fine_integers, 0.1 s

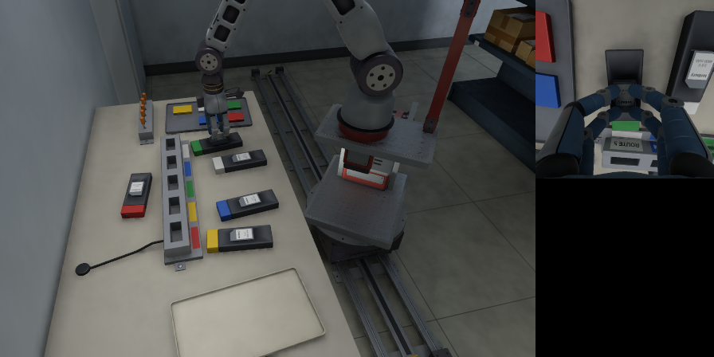R 491 -414 55, 0 0 -100, 70 71 0, 10, tips 19 -13 146, 18 13 146, -18 13 145, -18 -13 145. Base. Camera 1335 142 744, -68 -31 -66, -42 91 0
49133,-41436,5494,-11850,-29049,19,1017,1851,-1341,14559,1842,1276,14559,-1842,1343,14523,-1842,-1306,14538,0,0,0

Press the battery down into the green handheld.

49133,-41437,4628,-11850,-29048,19,120,1851,-735,14380,1842,443,14236,-1842,549,14201,-1842,-414,14216,15,12,-3
